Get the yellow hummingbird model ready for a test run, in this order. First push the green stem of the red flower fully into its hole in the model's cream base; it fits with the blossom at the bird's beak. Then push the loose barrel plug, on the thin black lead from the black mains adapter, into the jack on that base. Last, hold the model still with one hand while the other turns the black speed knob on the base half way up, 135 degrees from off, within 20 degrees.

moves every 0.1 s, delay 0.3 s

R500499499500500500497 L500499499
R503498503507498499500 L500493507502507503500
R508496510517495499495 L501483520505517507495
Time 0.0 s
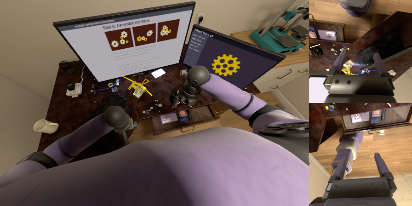C563 R534609304500600500597500524068e579568271 L471623276500600500403500476068e427578240 E487563

R512495515523493499500 L502477529507523510500
R514494517525492499496 L502476531507525511497
R513493517525491499500 L502475531507526511500
R512491517524490500497 L502474531507526511497
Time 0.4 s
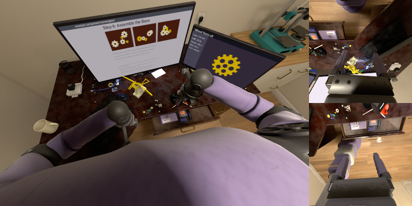C563 R537608309500598521595493530062e584565268 L471617284491599507400492497063e430576248 E487563

R511488519524490501500 L502473531507526512500
R510486521523489501495 L503472530507526512500
R510484524522488502500 L503472530507525513500
R511482527522487503495 L503471529507524514495
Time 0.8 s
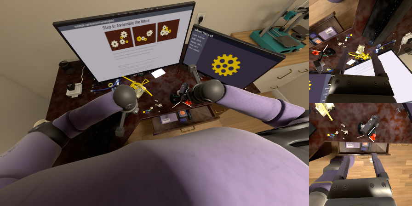C563 R542605317494583555590481538055e592555261 L472606298480595523410473535057e433569261 E487563

R512479530520485503500 L504468528506523515500
R514478533517483503495 L505467526505523516497
R515479529513483501500 L504471522505520515500
R514483521509485499500 L503475517504515513500
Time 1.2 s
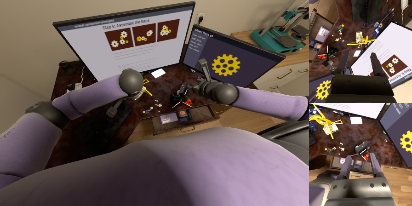C563 R547597330477561576582470549045e596544260 L474593312472587540437452561052e436559271 E487563

R512485517507487499500 L503478513503513511500
R512482515506487499495 L503478513503513511500
R513477514508486499500 L503476514504513512500
R515474514508485499500 L504474514504513514497
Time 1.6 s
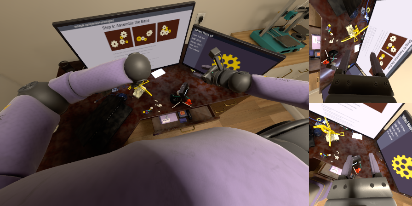C564 R553590341458550576569462562040e596539262 L476581321467578553466438571049e439550276 E487563

R515471513508485498495 L506471515504515516495
R515465515508484497500 L507466518504517518500
R514460517506484496495 L507463519504518520497e511470507
R513460520501486493500 L507462519505518521500e510470505
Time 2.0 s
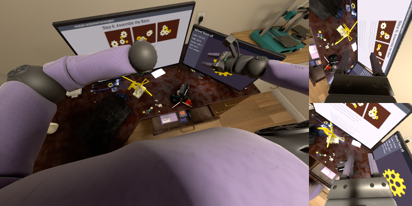C564 R559579349443542571553453571030e596537264 L478570328463568564496430571044e442542280 E487563

R512462522496489490495 L508461519505518521497
R510462522493493487500 L508461519505518521500
R505468515494496488500 L509461518505518522500
R500482505497498493500 L509460517505518522500
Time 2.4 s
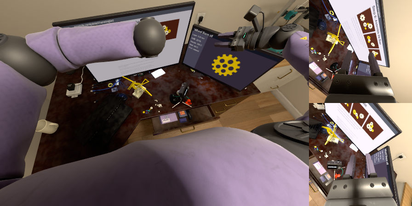C564 R566562359433547558531447579020e589542276 L482553338464551578538432563038e445529282 E487563

L510460517506518521495
R499498495 L511461517506518521500
L512461517505519522497
L511462517505519522500
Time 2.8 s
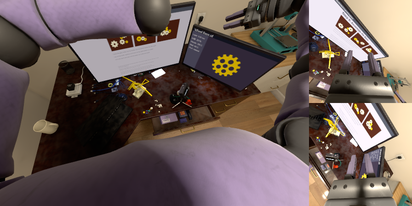C564 R568554364437558552522449583020e582536285 L486536346473535590573447543033e448518281 E487563

L507470514504515517500
L502485506502508508500
L500496499501502502500
L499499497
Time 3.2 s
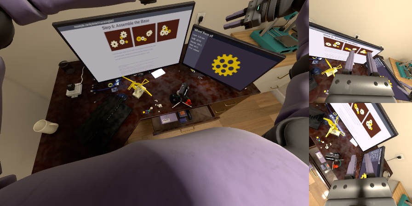C564 R568554364437557552522449583020e582536285 L491521355488522597594472518030e448511279 E487563

hold
hold
hold
L498500497
L498500496
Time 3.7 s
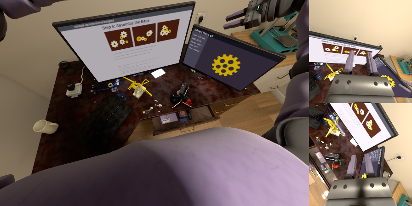C564 R568554364437557552522449583020e582536285 L491520355489521597595473516030e448510279 E487563

L498499496
hold
hold
hold
R498501497 L499501498
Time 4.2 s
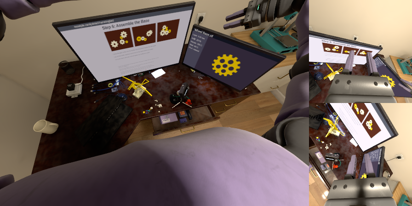C564 R568554364437557552522449583020e582536285 L491520355489522597595473516030e448510279 E487563

R498504497e497502504 L498504498e503507501
R498508496e497507503 L498508498e502513502
R498511496e497513503 L499512497e502518503
R497515497e496516504 L499516497e502522503
R498519497e497520504 L499520498e502525503
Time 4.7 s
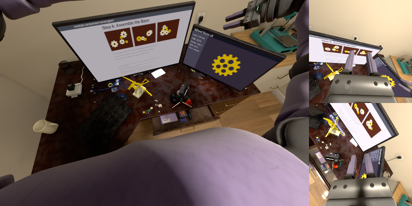C564 R568554364437557552522449583020e582536285 L491520355489522597595473516030e448511279 E487563

R498522496e497522503 L499522498e502527503
R498524496e497522503 L499524498e501528504
R498520497e497518504 L498520498e502523503
R498519497e497519504 L498519498e502523502
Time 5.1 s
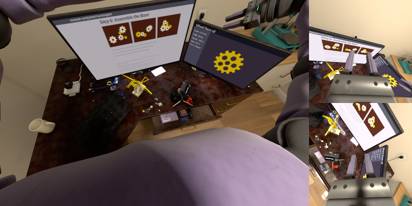C564 R568555364437557552522449583020e583538284 L491520354489522597595473516030e447514279 E487563

R498519496e497522504 L498519498e502525502
R498520496e497523504 L499521498e502525503
R498519497e497520504 L499520498e502524503
R498518497e497519504 L499518498e502523502
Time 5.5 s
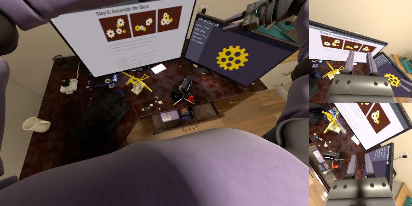C564 R568556363437557552522449583020e583538284 L491522354489522597595473516030e447515280 E487563

R499520497e497522504 L499520498e502524503
R498520497e497522504 L499520497e502524503
R498519497e497521504 L499519497e502523503
R498519496e498520503 L499520498e502524503
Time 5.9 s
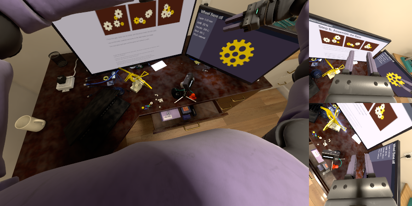C564 R569556363437557552522449583020e584538283 L492521353489522597595473516030e447516280 E487563

R498518496e498519503 L499518498e502522503
R499517497e497518504 L499517498e502520502
R499517497e497519505 L498517498e502521502
R498519497e497521504 L498519498e502524503
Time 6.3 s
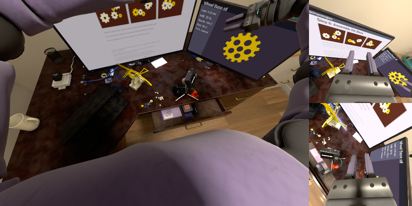C564 R569556362437557552522449583020e584539282 L492522353489522597595473516030e447518280 E487563

R498517497e497519504 L499518498e502522503
R498515497e497516504 L499515498e502518502
R498514497e498515504 L499514498e502517502
R498516497e498518504 L499517498e502520502
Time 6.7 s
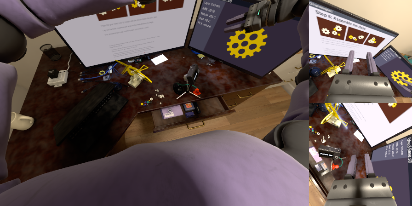C564 R569556361437557552522449583020e585539281 L492522352489522597595473516030e447518280 E487563

R499519497e498521504 L499519498e502523503
R499519497e498521504 L499519498e502523503
R498518497e498520504 L499518498e502523503
R498517497e498519504 L499517498e502522503
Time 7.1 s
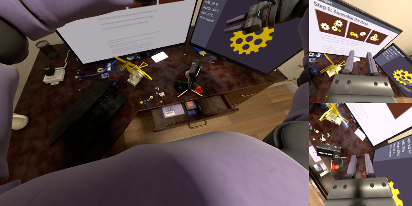C564 R569556360437557552522449583020e586539281 L492522351489522597595473516030e447519280 E487563

R498518497e498520504 L499518498e502522503
R498518497e498520504 L499518498e502522503
R499517497e498519504 L499517498e501521503
R499516498e498518504 L499516498e501520503
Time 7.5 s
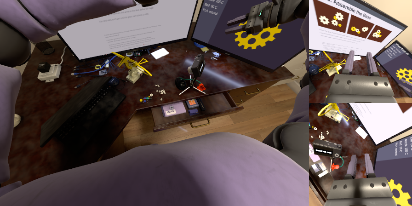C564 R569556359437557552522449583020e587539279 L493522350489522597595473516030e447520280 E487563

R499516497e498520504 L499517498e502522503
R499514497e498520504 L499515498e502522503
R498512497e498518504 L499511498e502519503
R498507497e498513504 L499507498e502514502
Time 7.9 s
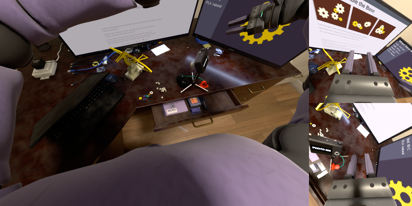C564 R570555358437557552522449583020e588539278 L493521348489522597595473516030e447520279 E487563

R499503497 L499504498e503508502
Le502503501
L499500497
L499500498
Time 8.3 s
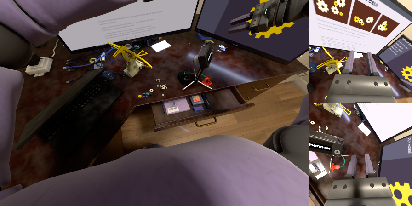C564 R570553356437557552522449583020e588537276 L493519347489522597595473516030e447519279 E487563

hold
hold
R498501498 L499501498
R498505498e497508504 L499506498e502511502
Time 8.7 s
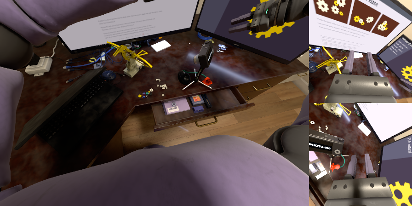C564 R570554356437557552522449583020e588537277 L493519347489522597595473516030e447519279 E487563

R499511498e497514505 L498512499e502518503
R499517498e498519504 L499517499e502522504
R498521498e499522503 L499521499e501526504
R499525498e499525503 L499525499e501529505
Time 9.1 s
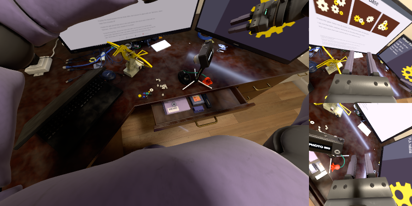C564 R570554356437557552522449583020e588538277 L493519347489522597595473516030e447521279 E487563

R499527498e499526503 L499527498e501530505
R499524497e499524503 L499524498e501527505
R499518497e499521504 L499519498e501522504
R499518497e499520504 L499518498e501522504
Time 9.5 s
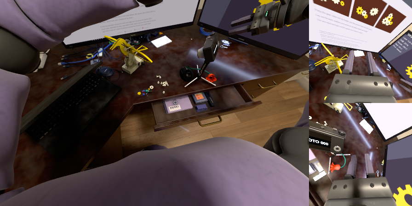C564 R571555354437557552522449583020e590539274 L494521345489522597595473516030e447524279 E487563

R498520498500500500500e499521504 L499520499e501523504
R498521498e499522504 L499521499e501524504
R499518498e499522504 L499518498e501523504
R499519498e499522504 L500519498e501524505
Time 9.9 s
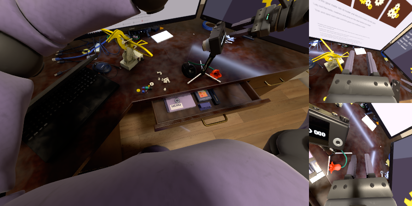C564 R571556352437557552522449583020e591539272 L494521343489522597595473516030e447525279 E487563

R499521497e499523504 L499522498e501525505
R499518498e499521503 L499519499e501522504
R499518498e499520503 L499517499e501521504
R499518497e499520503 L499517498e501522505
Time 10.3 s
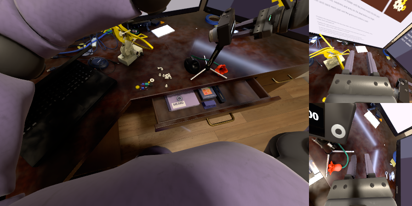C564 R572555350437557552522449583020e592538270 L495521341489522597595473516030e448525278 E487563

R499516497e499519503 L500516498e501521504
R499514497e499518503 L500515498e501518504
R499514497e499518503 L499514498e501518504
R499511498e499517504 L499511498e501517504
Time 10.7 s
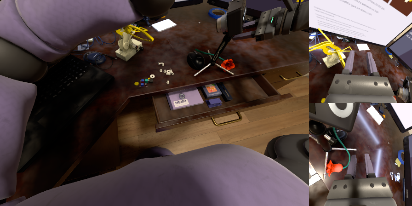C564 R572555348437557552522449583020e593538267 L495521339489522597595473516030e448526278 E487563

R499506498e499514504 L500506497e502513504
R499501497e498509503
Re498503503
hold
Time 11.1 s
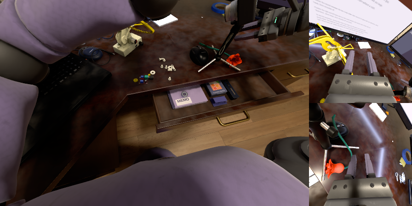C564 R573553346437558552522449583020e595536265 L496519336489522597595473516030e449525277 E487563

hold
hold
E500494
E498473
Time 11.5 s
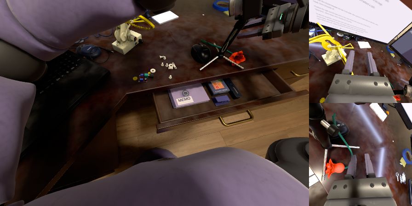C564 R573552345437557552522449583020e595535265 L496518336489521597595473516030e449524277 E487563

E496443
E495416
E494405
E495416
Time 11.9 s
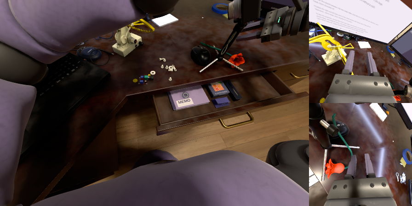C560 R572553344437557552522449583020e595536264 L496519335489522597595473517030e449525276 E486559

E497446
hold
hold
hold
